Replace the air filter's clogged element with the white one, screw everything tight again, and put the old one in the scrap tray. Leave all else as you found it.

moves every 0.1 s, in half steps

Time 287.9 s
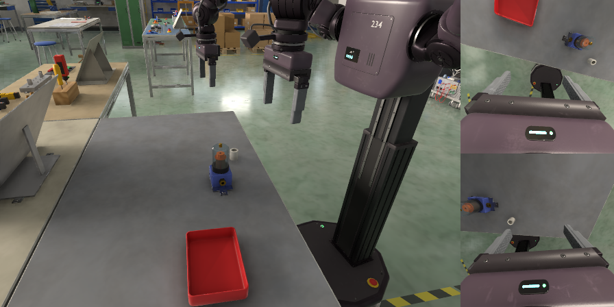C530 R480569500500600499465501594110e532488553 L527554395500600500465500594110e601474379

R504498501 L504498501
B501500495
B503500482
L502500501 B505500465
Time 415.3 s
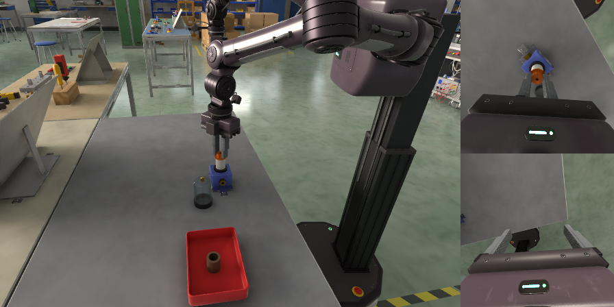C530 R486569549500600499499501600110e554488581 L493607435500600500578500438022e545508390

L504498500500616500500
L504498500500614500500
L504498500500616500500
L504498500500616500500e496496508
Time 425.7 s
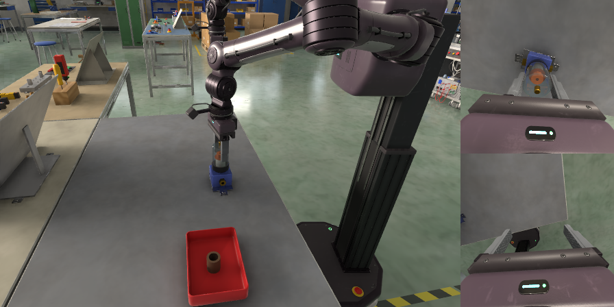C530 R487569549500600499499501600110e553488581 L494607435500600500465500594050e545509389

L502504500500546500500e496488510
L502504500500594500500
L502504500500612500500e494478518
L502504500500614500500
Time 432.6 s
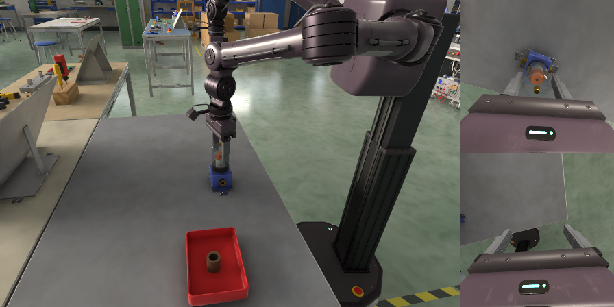C530 R486569549500600499499501600110e553488581 L494607435501600500457500590060e545514388

hold
hold
hold
hold
hold
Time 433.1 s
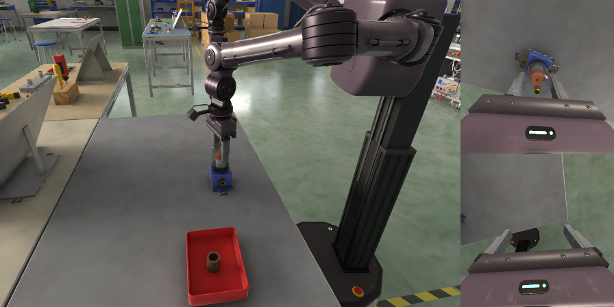C530 R486569549500600499499501600110e553488581 L494608435501600500457500590050e545515388

hold
hold
L502498500500508502491
L502498500500548502500
L502498500500590500500e496480510
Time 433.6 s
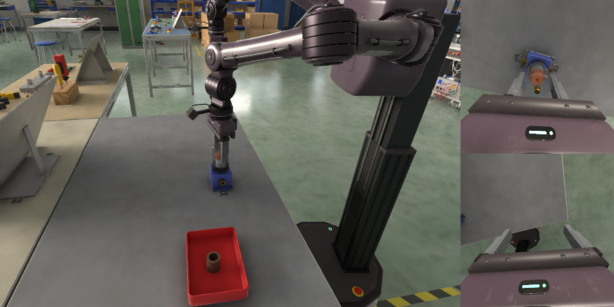C530 R486569549500600499499501600110e553488581 L494608435500600500463500593050e545514388

L502498500500608500500
L502498500500612500500
L502498500500612500500e494478516
L502498502500612500500
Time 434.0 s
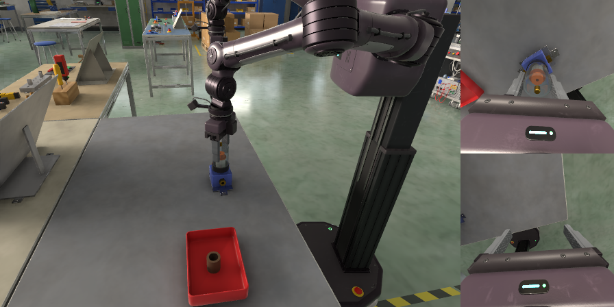C530 R486569549500600499499501600110e553488581 L494608435500600500552500586050e545509390

L502498502500612500500
L502498502500612500500e496476516
L502498502500612500500e496486512
L504498502500612498500
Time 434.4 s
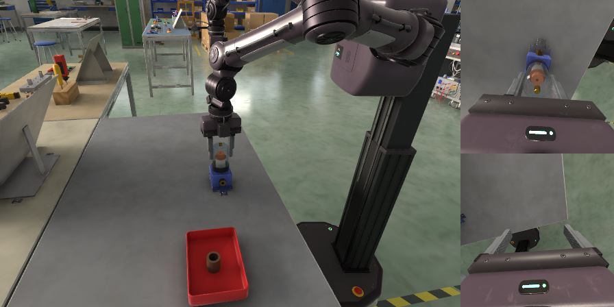C530 R486569549500600499499501600110e553488581 L494608435500600500598500518050e545504391

L504498502500612498500e496504506
L504498502500612498500
L504498502500612498500e496506504
L504498502500612498500e494508506
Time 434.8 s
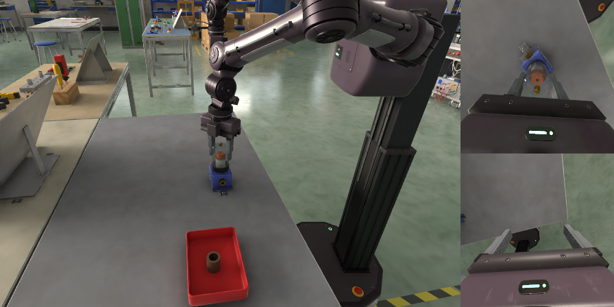C530 R486569549500600499499501600110e554488581 L493608435500600500578500437050e545504391

L504498502500612500500
L504498502500612500500e494506508
L504498502500612500500
L504498500500612500500e494506508
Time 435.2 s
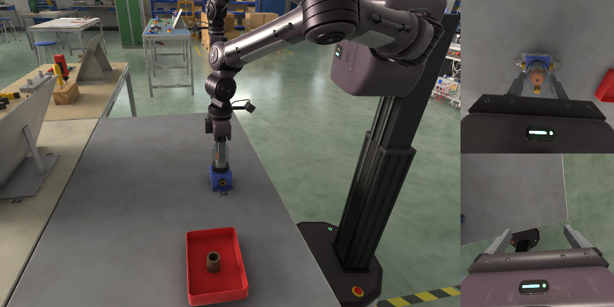C530 R486569549500600499499501600110e554488581 L493608435500600500504500400050e545504392

L504498500498612500500
L504498500498612500500e496506504
L504498500498612500500e496510502
L504498500500610500500
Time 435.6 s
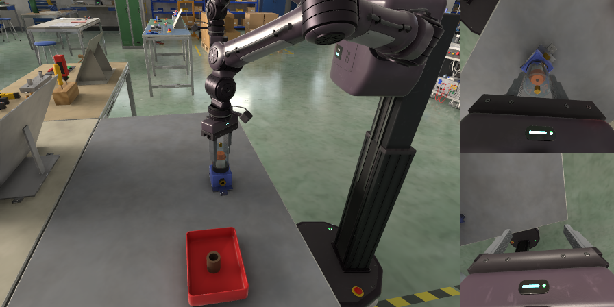C530 R486569549500600499499501600110e554488581 L493608435500600500435500424050e545504391

L504498500500612500500e496504506
L504498500500612500500
L504498498500612500500e496506504
L504498498500612500500
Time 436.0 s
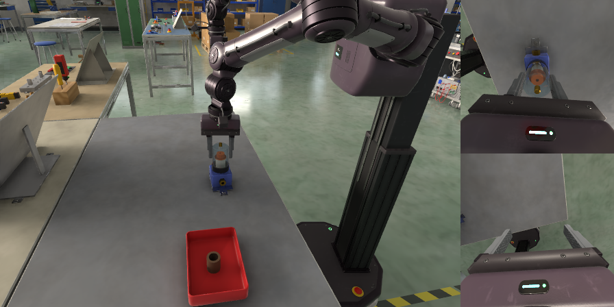C530 R486569549500600499499501600110e554488581 L494608435500600500400500509050e545504392

L504498498500610500500
L502498500500604500500
L502498500500564500500
L502498500500522500500
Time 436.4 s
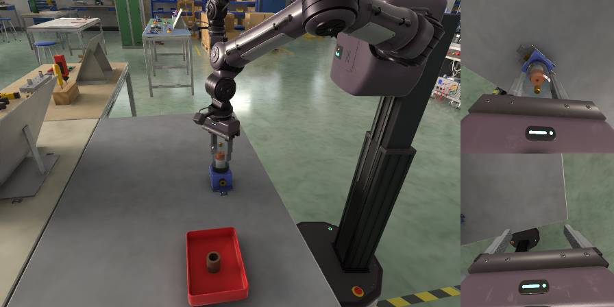C530 R487569549500600499499501600110e554488581 L494608435500600500429500571050e545501394

hold
hold
L502498500500498500510
L502498500500496500500
hold
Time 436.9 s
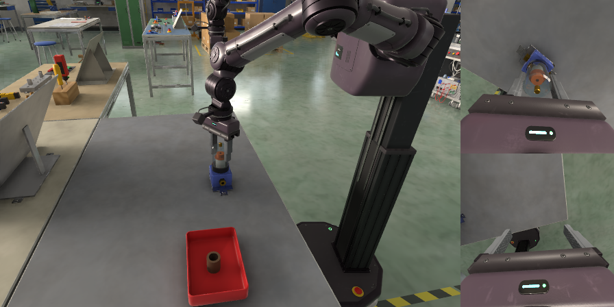C530 R486569549500600499499501600110e553488581 L494608435500600500430500571050e545501394

L502498500500496500500
L502498498500480500500
L504498498500458500500
L504498500500426502500
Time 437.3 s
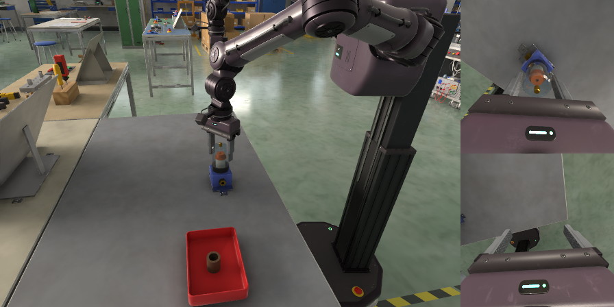C530 R486569549500600499499501600110e553488581 L494608435500600500419500558060e545502393

L502500498500398502500
L502500498500384500500
L502498500500382500500
L504498500500382500500
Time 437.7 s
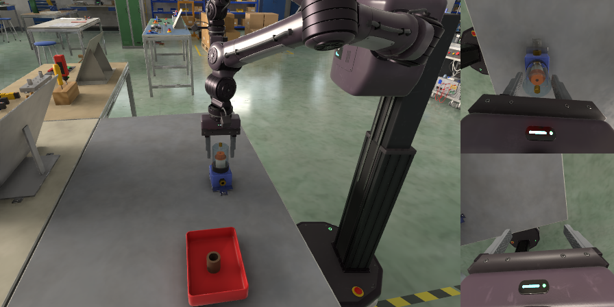C530 R486569549500600499499501600110e554488581 L493608435500600500402500479060e545508390

L504500500500382500500
L502500500500382500500
L502498498500384500500e498514500
L502498500500384500500e496500506
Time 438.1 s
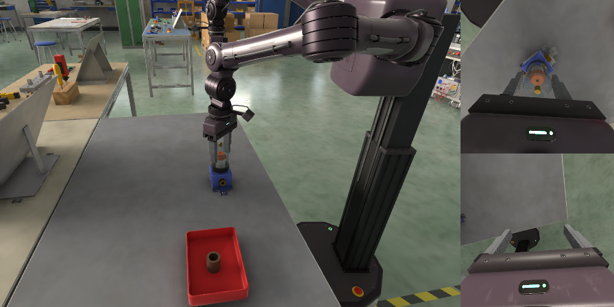C530 R486569549500600499499501600110e554488581 L494608435500600500455500411060e545513388

L502498500500382502500e496502506
L504498500500382500500e496502506
L504500500500382500500e496502506
L502498500500382500500e494500510
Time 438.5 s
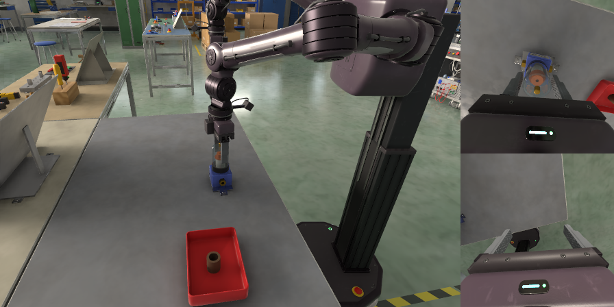C530 R486569549500600499499501600110e553488581 L494608435500600500542500409060e545512388

L502498500500382500500e496502506
L502498500500382500500e494500510
L504500500500382500500e496502506
L504498500500382500500e496502506
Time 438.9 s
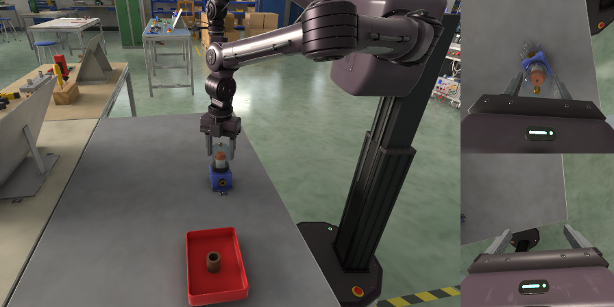C530 R486569549500600499499501600110e553488581 L494608435500600500597500476060e545512388

L504498498500384500500e496504506
L502498498500384500500e496502506
L502500500500382500500e494506508
L502500500500382500500e496502506
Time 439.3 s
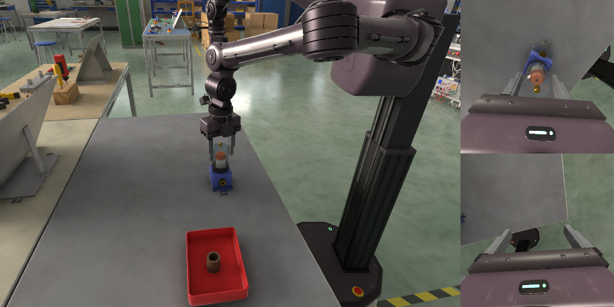C530 R486569549500600499499501600110e553488581 L494608435500600500579500561060e545513388

L502500500500382500500e496502506
L502496500500382500500e496500506
L504498500500382500500
L504500500500382500500e498518500
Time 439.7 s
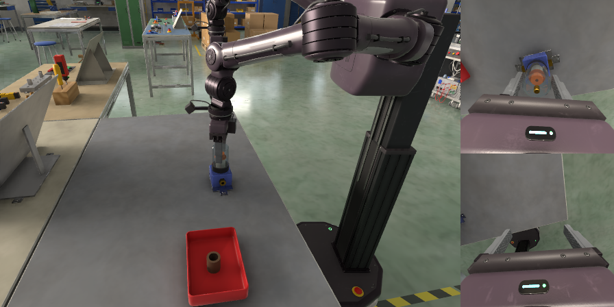C530 R486569549500600499499501600110e553488581 L494608435500600500502500600060e545513388

L502500498500390500500
L502498500500432500500
hold
hold
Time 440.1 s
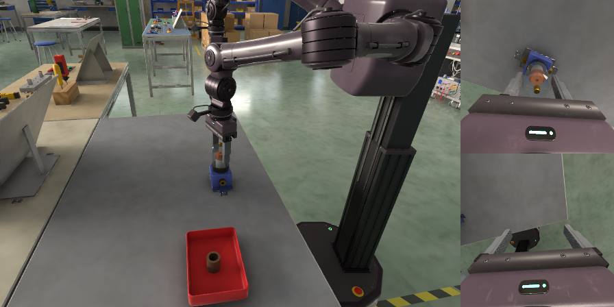C530 R486569549500600499499501600110e554488581 L494608435500600500451500587060e545516388

L502498498500500500500
L502498498500500500484
hold
hold
hold
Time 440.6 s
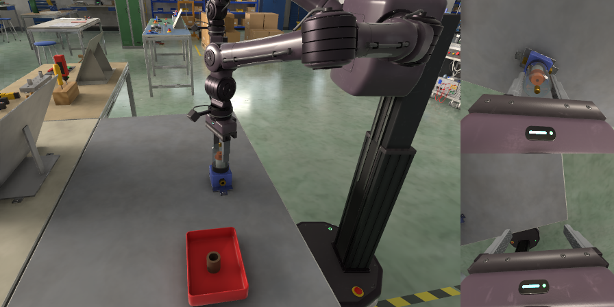C530 R486569549500600499499501600110e554488581 L494608435500600500451500587051e545516387

hold
hold
L502498500500508500500
L502498500500548500490
L502498500500590500500e496482508
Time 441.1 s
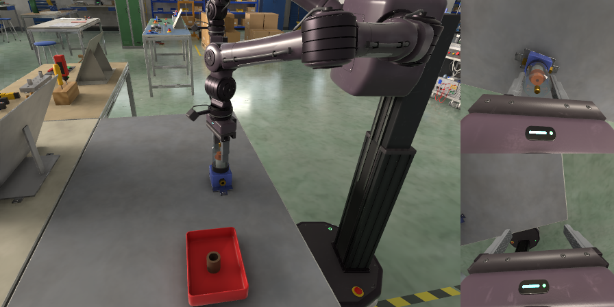C530 R486569549500600499499501600110e553488581 L494608435500600500465500594051e545515388

L502498500500608500500
L502498500500612500500
L502498500500614500500e496476512
L502498500500614500500
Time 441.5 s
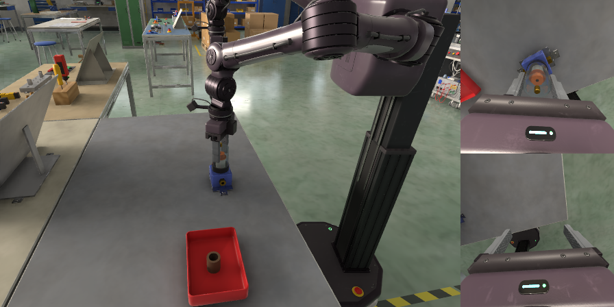C530 R486569549500600499499501600110e553488581 L494608435500600500547500588051e545510389

L504498500500612500500
L504498500500612500500e494478518
L504498500500614500500
L504498500500614498500e494490514
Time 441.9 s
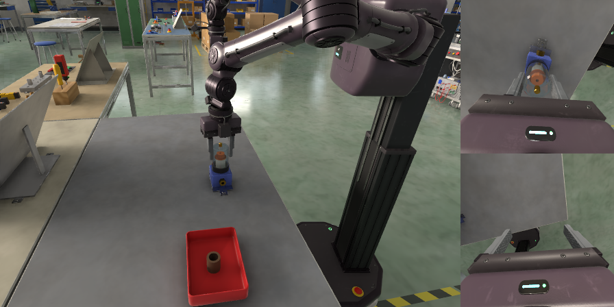C530 R486569549500600499499501600110e553488581 L494608435500600500598500522051e545505391

L504498502500612498500
L504498500500612498500e496502506
L504498500500612498500
L504498500500612500500e494504508
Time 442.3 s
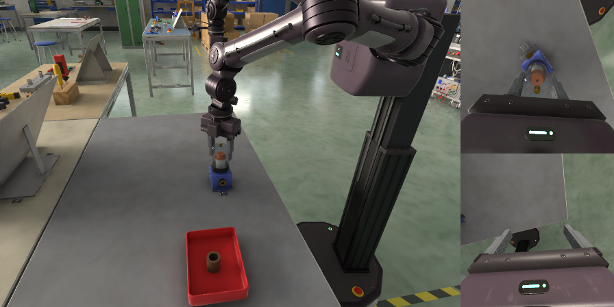C530 R486569549500600499499501600110e554488581 L493608435500600500581500441051e545504392

L504498500500612500500e494506508
L504498500500614500500e494502510
L504498500500614500500e494506508
L504498500498612500500
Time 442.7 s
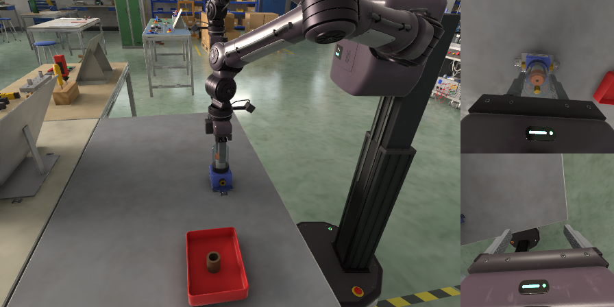C530 R486569549500600499499501600110e554488581 L493608435500600500508500400051e545504391

L504498500498612500500e494506508
L504498500498612500500e494510506
L504498500500612500500e494506508
L504498500500614500500e496504506
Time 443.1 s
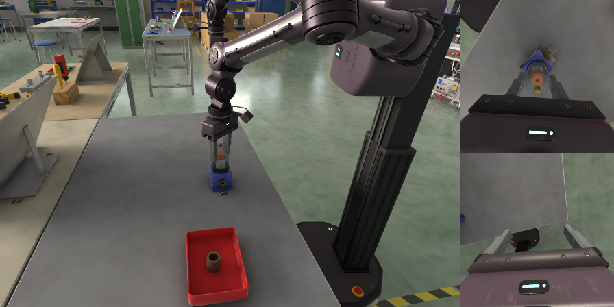C530 R486569549500600499499501600110e554488581 L493608435500600500430500429051e545504391

L504498500500614500500
L504498500500612500500e494504508
L504498500500612500500
L504498500500612500500
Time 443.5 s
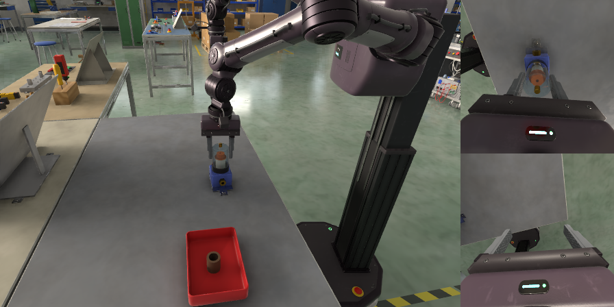C530 R486569549500600499499501600110e554488581 L494608435500600500400500506051e545504392

L504498500500614500500
L504498500500606500500
L502498500500566500500
hold
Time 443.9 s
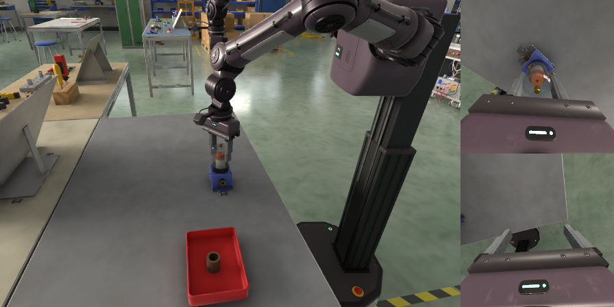C530 R486569549500600499499501600110e554488581 L494608435500600500429500570051e545499395

hold
hold
L502498500500498500510
L502498500500496500500
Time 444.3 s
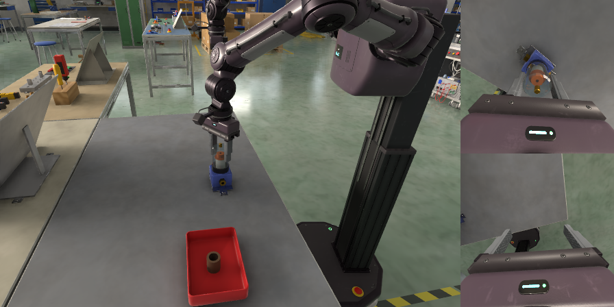C530 R486569549500600499499501600110e553488581 L494608435500600500429500570051e545499395

hold
L502498500500492500500
L504498498500458500500
L504498498500420502500
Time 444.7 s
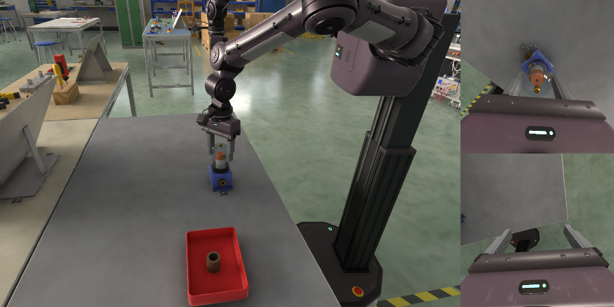C530 R486569550500600499499501600110e553488581 L494608435500600500415500552061e545500394

L502500498500398500500
L502500500500388500500
L502500500500382500500
L504498500500382500500
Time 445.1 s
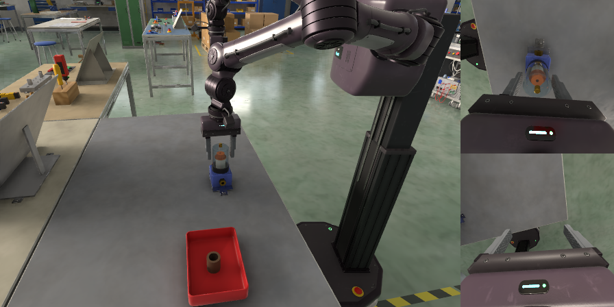C530 R486569549500600499499501600110e553488581 L493608435500600500405500470061e545507391

L502498498500382500500
L502498500500392502500
L502500500500432502500
L504500500500476500500
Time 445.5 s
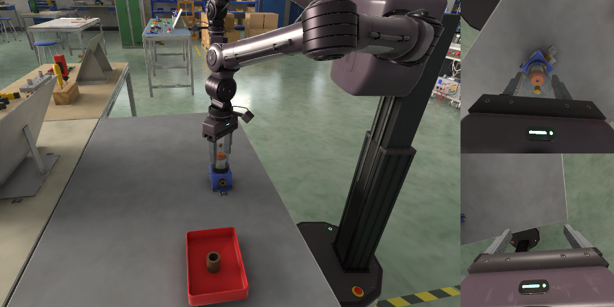C530 R486569549500600499499501600110e553488581 L494608435500600500442500419061e545512388

L502498500
hold
L504498500500502500460
L504498500500500500460
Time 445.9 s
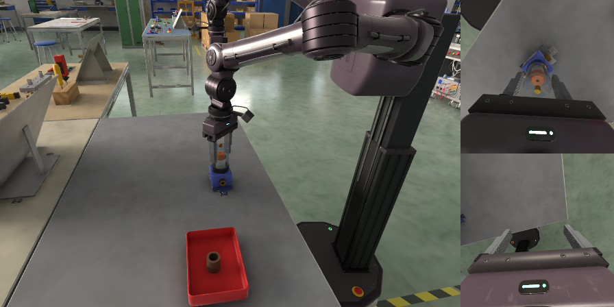C530 R486569549500600499499501600110e553488581 L494608435500600500441500419061e545512389

L502498498500500500460
hold
L504500500500500500460
L504500500500500500490
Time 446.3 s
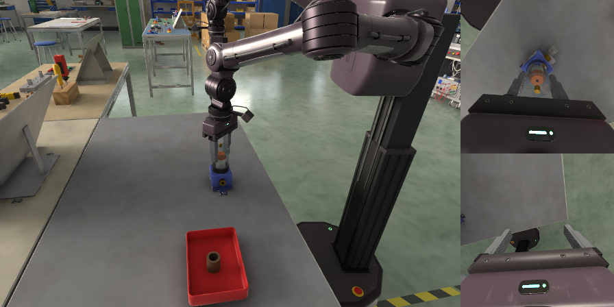C530 R486569549500600499499501600110e553488581 L494608435500600500442500419050e545512389

L504500500500506500490
L504500500500532500490
L504500500500560500500e494484514
L504500500500574500500
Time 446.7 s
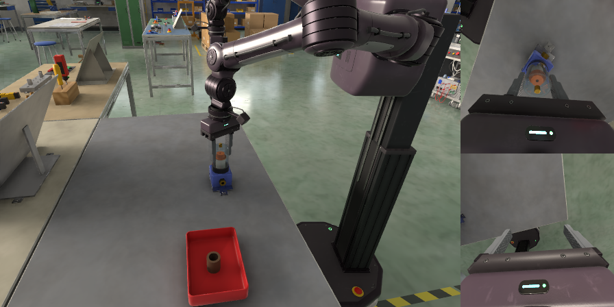C530 R486569549500600499499501600110e553488581 L494608435500600500420500441050e545510389

L504500500500576500500
L502500500500578500500
L502500500500576500500
L504500500500566500500
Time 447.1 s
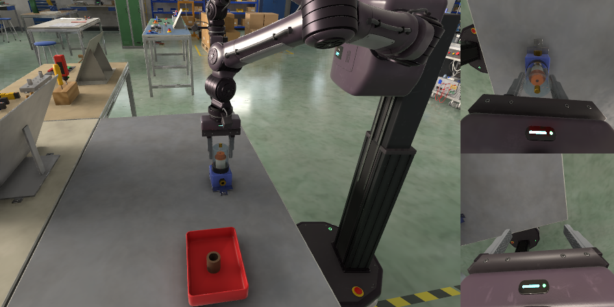C530 R487569549500600499499501600110e553488581 L494608435500600500400500493050e545506391

L504500500500556500500
L504500500500546500500
L504500500500540500500
L504500500500532500500
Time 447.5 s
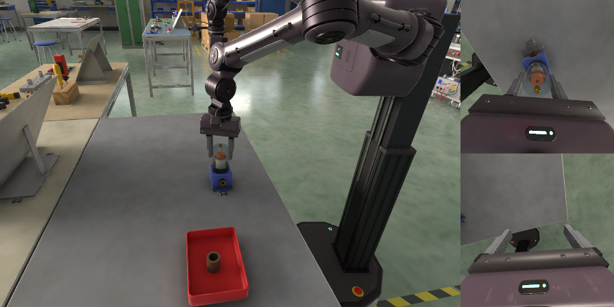C530 R486569549500600499499501600110e553488581 L493608435500600500403500523051e545504392

L504500500500522500500
L504500502500514500500
hold
hold
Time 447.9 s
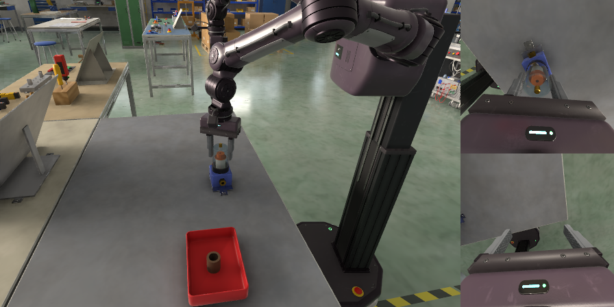C530 R486569549500600499499501600110e553488581 L493608435500600500404500530050e545504392

L504498500502516500500
L504498500502526500500
L502498500500526500500
L504498500500524500500
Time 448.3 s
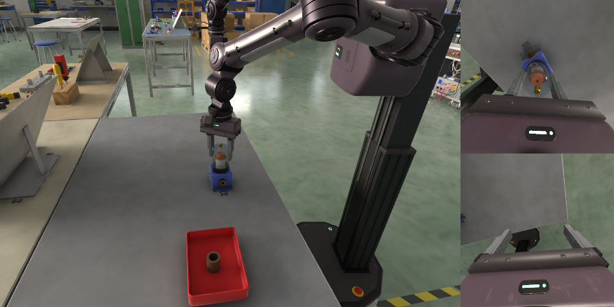C530 R486569549500600499499501600110e554488581 L493608435500600500408500540050e545503392

L504500500500516500500
hold
L504500500500506500500
hold
L504498500500506500525
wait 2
L504496500
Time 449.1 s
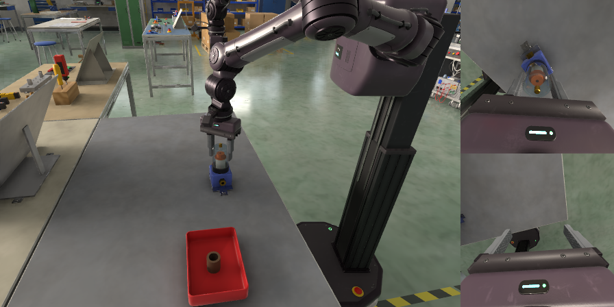C530 R486569549500600499499501600110e554488581 L493608435500600500411500545050e545503392

hold
hold
L500496500
L500482500
